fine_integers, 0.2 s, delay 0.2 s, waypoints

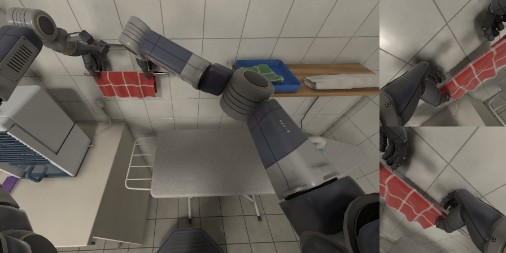R 683 129 1257, 20 1 -98, 98 8 20, 36, tips 15 21 125, 21 72 125, 4 72 125, -13 73 121, -27 75 109. L 690 321 1259, 6 -1 -100, -99 14 -6, 36, tips 15 -21 124, 21 -72 125, 4 -73 126, -12 -73 122, -28 -75 109. Base. Camera 113 -3 1585, 64 -4 -77, -7 -100 0
68346,12911,125749,20315,21990,2235,3618,1466,2117,12458,2097,7225,12506,439,7245,12506,-1299,7329,12142,-2725,7494,10934,69043,32070,125854,-20342,23433,-652,3589,1467,-2140,12436,2101,-7192,12536,379,-7266,12552,-1208,-7255,12152,-2767,-7484,10949,0,0,0

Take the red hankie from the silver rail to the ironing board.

68367,12951,125076,20354,22039,2166,3622,1479,2093,12460,2091,7177,12503,442,7252,12503,-1296,7335,12138,-2732,7509,10934,69096,32126,125281,-20453,23354,-648,3571,1479,-2116,12438,2098,-7197,12534,382,-7272,12548,-1205,-7260,12148,-2761,-7502,10949,6,-78,-6
